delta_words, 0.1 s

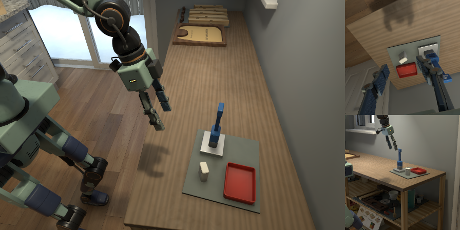R -32 427 420, 32 94 -9, 24 1 97, 68. Camera 707, 0 71 70, 100 1 0

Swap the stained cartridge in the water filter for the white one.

R right 46 up 5 away 28 tipnear 1 tipright 3
